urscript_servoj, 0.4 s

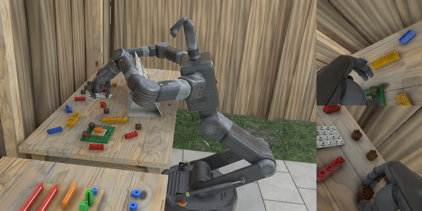R joints 110 51 -99 78 94 -47 0, 676 -292 21, 0 0 -100, 90 44 0, 34, tips 15 22 124, 24 69 126, 6 72 125, -10 40 66, -21 39 59. L joints 117 56 -82 117 67 -95 75, 541 250 153, 0 0 -100, -95 -30 0, 44, tips 15 -17 124, 23 -76 125, 6 -76 125, -10 -40 66, -21 -39 59. Torso joints 116. Base. Camera 129 1681 724, 8 -92 -38, -99 -11 6
servoj([1.9123, 0.8961, -1.7292, 1.3575, 1.6377, -0.8281, -0.0066]) # right
rq_move(164) # right
set_thumb([0.015, 0.022, 0.124]) # right
set_index([0.024, 0.069, 0.126]) # right
set_middle([0.006, 0.072, 0.125]) # right
set_ring([-0.010, 0.040, 0.066]) # right
set_little([-0.021, 0.039, 0.059]) # right
servoj([2.0503, 0.9809, -1.4292, 2.0406, 1.1761, -1.6503, 1.3048]) # left
rq_move(137) # left
set_thumb([0.015, -0.017, 0.124]) # left
set_index([0.023, -0.076, 0.125]) # left
set_middle([0.006, -0.076, 0.125]) # left
set_ring([-0.010, -0.040, 0.066]) # left
set_little([-0.021, -0.039, 0.059]) # left
set_torso([0.116])
set_base([0.000, 0.000, 0.0000])

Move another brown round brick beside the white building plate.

rq_move(198) # right
set_thumb([0.015, 0.026, 0.125]) # right
set_index([0.024, 0.062, 0.125]) # right
set_middle([0.006, 0.065, 0.126]) # right
set_ring([-0.010, 0.040, 0.065]) # right
set_little([-0.022, 0.039, 0.059]) # right
rq_move(138) # left
set_middle([0.006, -0.076, 0.126]) # left
set_base([0.000, 0.000, -0.0001])
